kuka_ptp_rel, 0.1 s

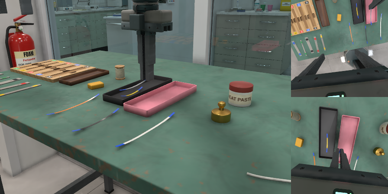R joints 92 -4 -92 59 -87 89 -120, 686 104 74, 0 0 -100, 4 -100 0, 7. L joints -23 131 32 120 124 -74 45, 467 340 250, 0 0 -100, 0 -100 0, 128. Torso joints 671. Camera 157 -372 272, 69 63 -34, 67 -74 -2

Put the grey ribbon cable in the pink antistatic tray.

R: PTP_REL {A1 -0.78, A2 -0.59, A3 -0.28, A4 -3.26, A5 -0.34, A6 -0.56, A7 -2.66}
R: GRIP(8.0)
